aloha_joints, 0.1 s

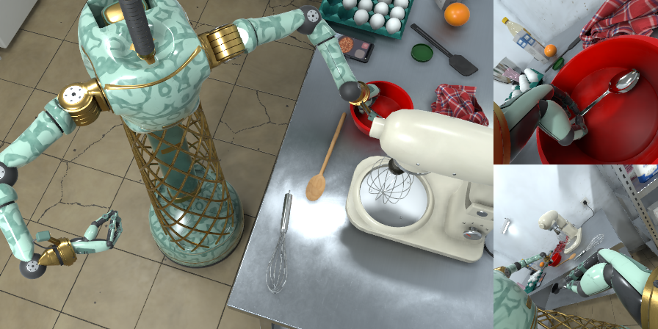R joints 90 74 65 77 -5 -87 -14, 311 -220 1110, -65 76 -5, 74 62 -26, 0, tips 11 34 103, 18 41 105, 3 41 105. L joints 146 98 5 87 47 75 -55, 237 545 906, 5 2 -100, 40 -92 0, 0, tips 15 -28 91, 17 -44 91, 5 -33 63. Torso joints 790. Camera 866 -111 2273, -41 17 -90, 45 89 -3
[2.542, 1.712, 0.089, 1.527, 0.821, 1.312, -0.959, 0.00, 0.015, -0.028, 0.091, 0.017, -0.044, 0.091, 0.005, -0.033, 0.063, 1.577, 1.289, 1.127, 1.346, -0.090, -1.526, -0.249, 0.00, 0.011, 0.034, 0.103, 0.018, 0.041, 0.105, 0.003, 0.041, 0.105, 0.790]

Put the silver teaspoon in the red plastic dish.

[2.543, 1.712, 0.088, 1.527, 0.822, 1.312, -0.960, 0.01, 0.015, -0.025, 0.091, 0.017, -0.046, 0.091, 0.005, -0.034, 0.061, 1.577, 1.289, 1.127, 1.346, -0.090, -1.526, -0.249, 0.00, 0.011, 0.037, 0.103, 0.018, 0.041, 0.104, 0.003, 0.041, 0.104, 0.790]
